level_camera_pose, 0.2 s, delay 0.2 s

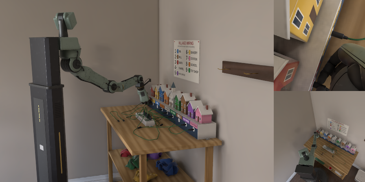R 89 566 2724, 19 59 78, 18 76 -62, 0, tips 19 42 127, 24 69 132, 8 54 76, -13 52 67. Base. Camera 613, 0 17 99, 100 2 0
R522641931519559578518576438000t500500500i500500500m500500500r500500500 B500500500

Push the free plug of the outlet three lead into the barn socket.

R519635926518559579519576438019t502486502i498518498m500498510r500497508 B500500501
